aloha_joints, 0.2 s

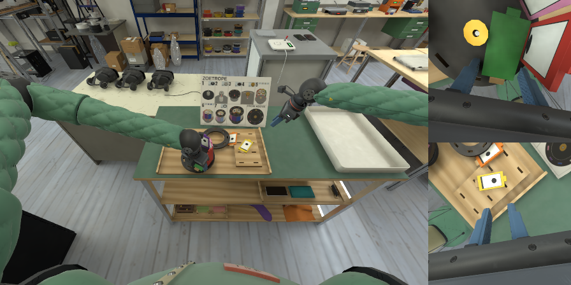R joints 85 64 -97 115 -93 56 -10, 730 -278 228, 21 36 -91, 87 -50 0, 26. L joints 88 38 -118 125 -120 63 64, 583 73 86, 15 -9 -98, -52 -85 0, 62. Torso joints 887. Base. Head 0 48. Camera 144 -2 743, 66 1 -75, 1 -100 0
[1.531, 0.663, -2.063, 2.177, -2.094, 1.091, 1.117, 0.57, 1.481, 1.118, -1.685, 2.004, -1.624, 0.979, -0.180, 0.24, 0.887, 0.000, 0.000, 0.000, 0.007, 0.837]

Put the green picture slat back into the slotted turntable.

[1.530, 0.668, -2.060, 2.178, -2.092, 1.084, 1.113, 0.20, 1.481, 1.119, -1.685, 2.004, -1.624, 0.979, -0.181, 0.24, 0.887, 0.000, 0.000, 0.000, 0.006, 0.835]
